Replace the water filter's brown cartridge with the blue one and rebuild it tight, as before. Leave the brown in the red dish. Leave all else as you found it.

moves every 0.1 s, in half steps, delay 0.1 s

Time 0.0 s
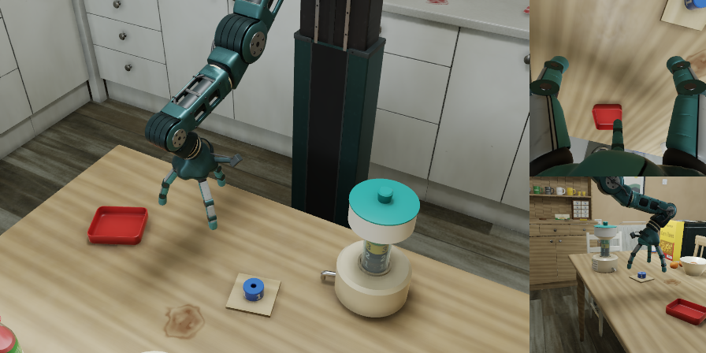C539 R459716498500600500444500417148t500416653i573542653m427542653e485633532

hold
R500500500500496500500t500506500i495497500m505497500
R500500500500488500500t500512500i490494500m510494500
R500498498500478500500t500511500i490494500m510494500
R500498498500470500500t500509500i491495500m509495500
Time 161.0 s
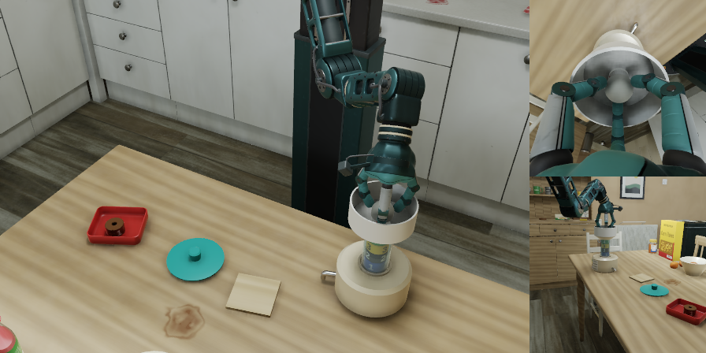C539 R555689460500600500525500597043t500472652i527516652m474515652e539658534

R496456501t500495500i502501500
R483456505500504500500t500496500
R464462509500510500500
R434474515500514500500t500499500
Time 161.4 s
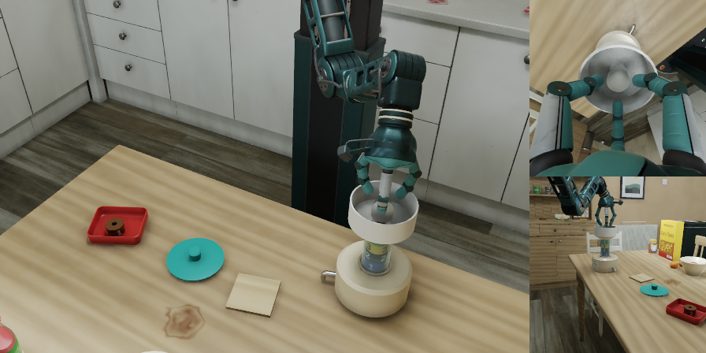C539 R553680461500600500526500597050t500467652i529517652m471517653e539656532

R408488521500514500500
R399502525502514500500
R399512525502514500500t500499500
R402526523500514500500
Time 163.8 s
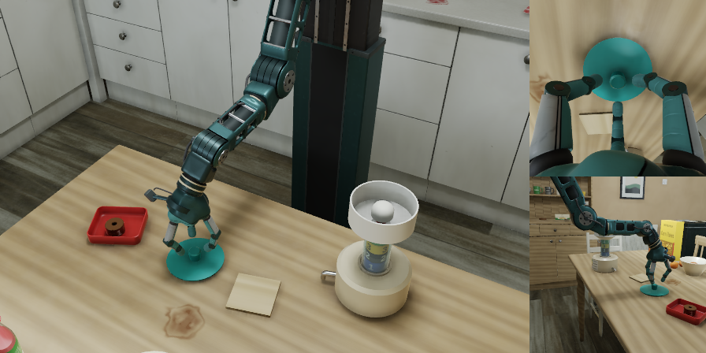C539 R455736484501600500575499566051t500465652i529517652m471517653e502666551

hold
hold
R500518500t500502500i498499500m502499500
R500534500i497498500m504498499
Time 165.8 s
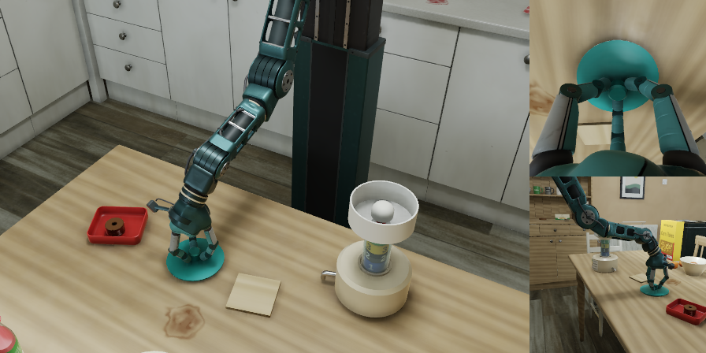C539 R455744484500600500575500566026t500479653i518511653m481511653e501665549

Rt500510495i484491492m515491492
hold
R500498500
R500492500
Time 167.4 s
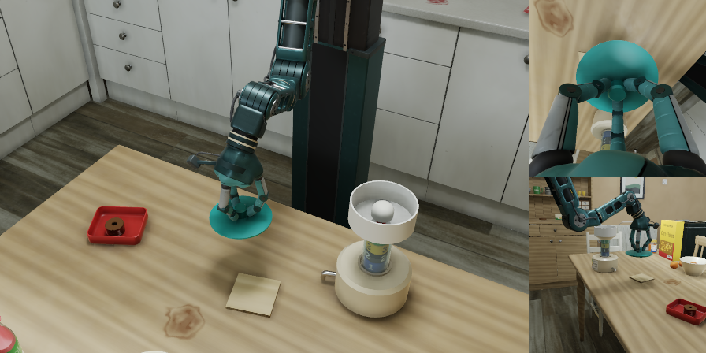C539 R486703478500600500558500581023t500480652i517510653m483510652e512668552

R585432480500486500500
R585432480500486500500
R585432482500486498500
R583432482500486498500
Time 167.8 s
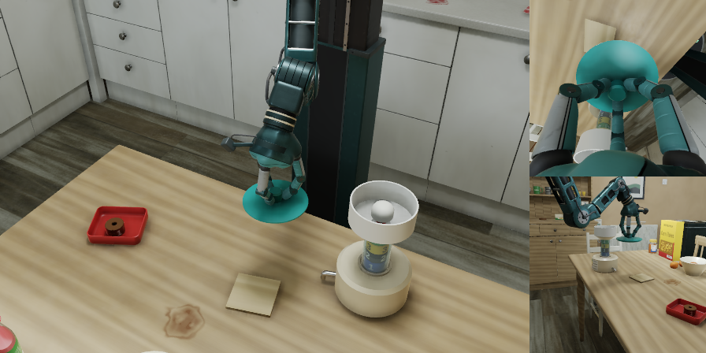C539 R504688473499600499550501587023t500480652i517510653m483510652e517666546

R583434482502486500500
R583436482502488500500
R581442481500488498500
R571460483500490498500
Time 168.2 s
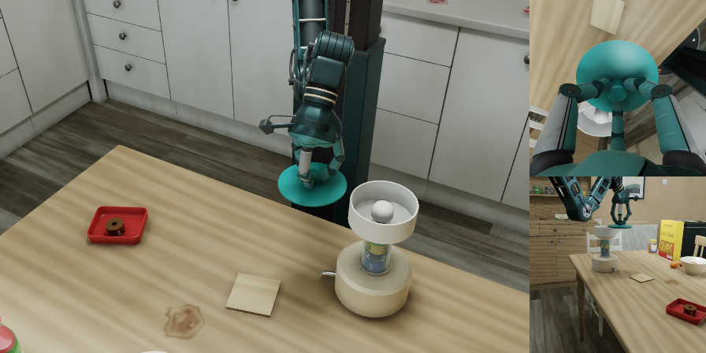C539 R523674469499600500541500591023t500480652i517510653m483510652e525661536

R562480486500490500500
R570498485500490500500
R587512483500488498500
R596516478500488498500
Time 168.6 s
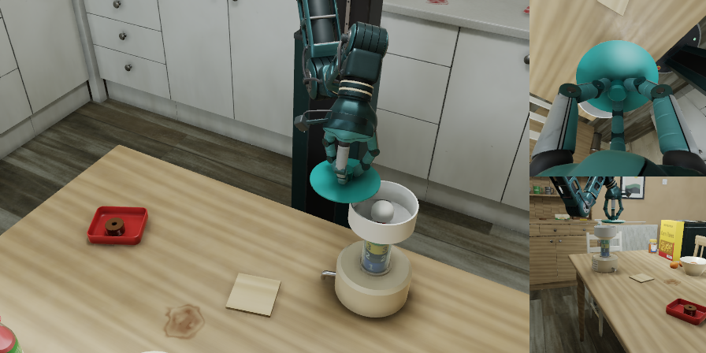C539 R538671466500600500534500594023t500480652i517510653m483510652e532657531

R596518478500488500500
R577514483498490500500
R551508490498494498500
R525504497m513493493
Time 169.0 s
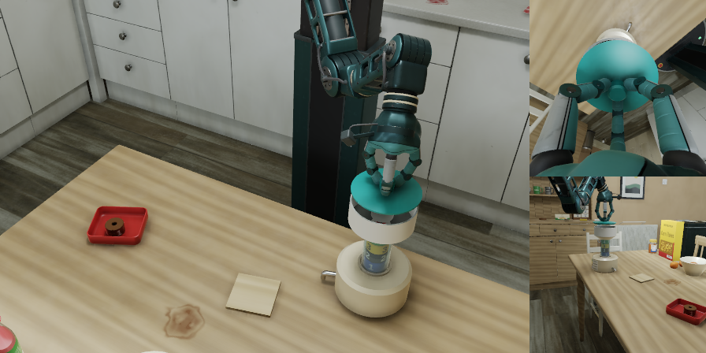C539 R557674462500600500526500597023t500480652i517510653m483510652e541654530

hold
hold
hold
hold
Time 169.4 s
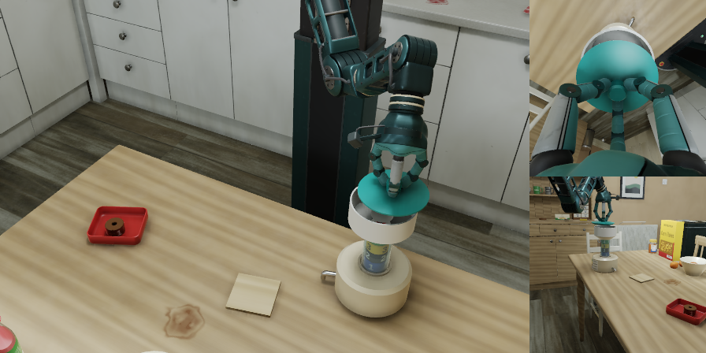C539 R559675462501600500526500597023t500480652i517510653m483510652e542653530

hold
hold
R484502497
R471508494500498502500
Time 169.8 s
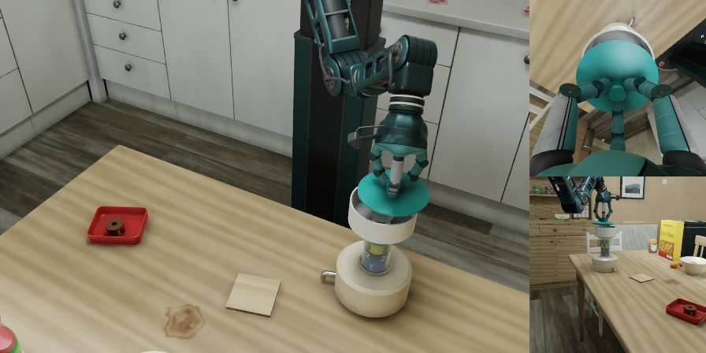C539 R558675462501600500525500597023t500480652i517510653m483510652e542653530

R478514496
R492518498500500500500
R500520500
R500518500
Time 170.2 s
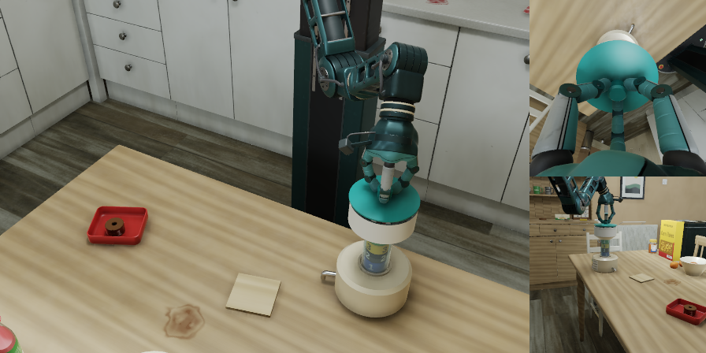C539 R555678461500600500525500597023t500480652i517510653m483510652e540655531

R500510500
R500504500
hold
hold
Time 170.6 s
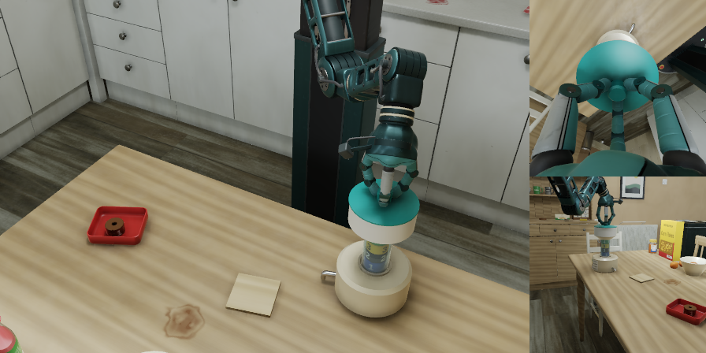C539 R555680461500600500525500597023t500480652i517510653m483510652e540655532

R500500500t500505498i493496497m507496498
R500498500t500500501i499500500m501500500
Rt500499500i501500500m499500500
R500496500t500499500i501501500m499501500
R500478500t500498499i501501499m498501499
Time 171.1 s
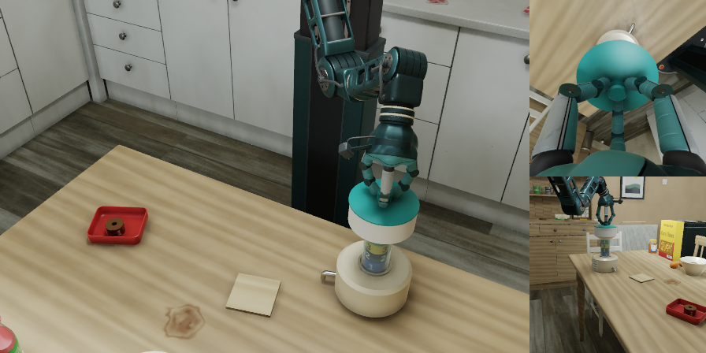C539 R555680461500600500525500597026t500478653i518510653m481511653e540655531

R500456500t500497499i502501499m498501499
R500430500t500491499i509505499m492504499
R500418500t500487500i513507500m488507500
R500426500t500484500i515509500m485508500
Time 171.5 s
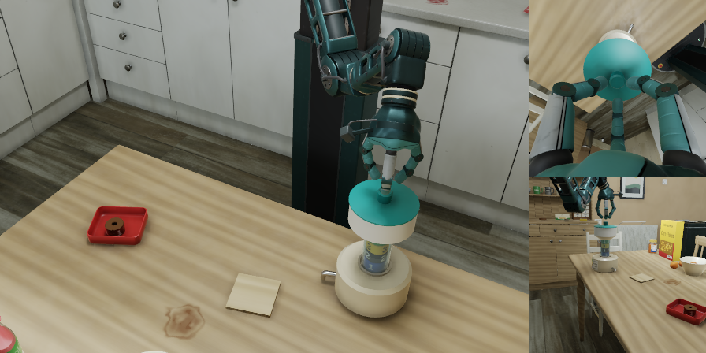C539 R555669461500600500525500597039t500471652i523514652m477514652e541652528

R500448500t500488500i512507500m488507500
R500472500t500493500m493504500
hold
hold
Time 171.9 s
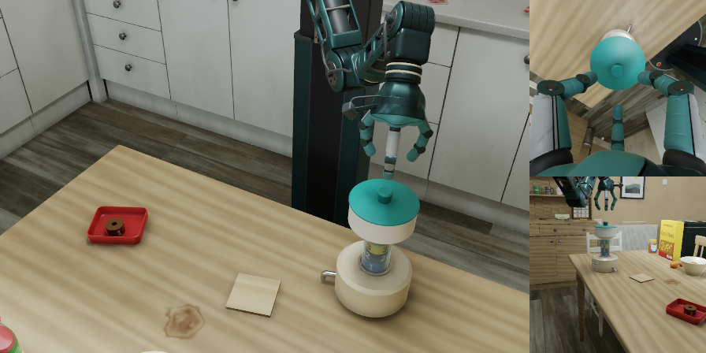C539 R555659461500600500525500597069t500457652i537521652m463521652e543647523

hold
hold
hold
hold
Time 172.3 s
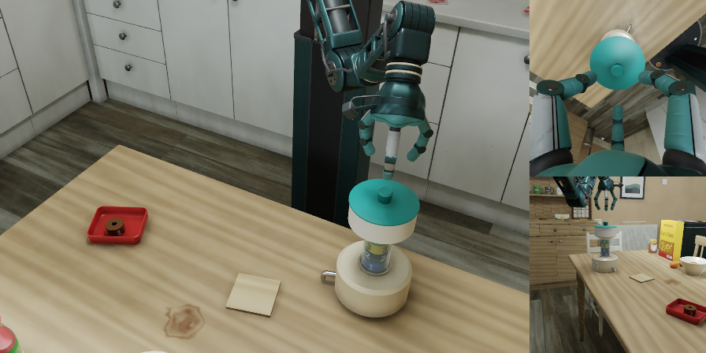C539 R555659461500600500525500597070t500457652i538522652m463521652e543647523

hold
hold
hold
hold
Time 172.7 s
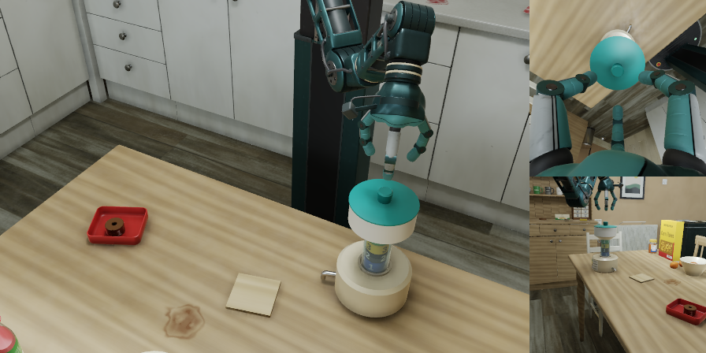C539 R555659461500600500525500597070t500457652i538522652m463521652e543647523

done
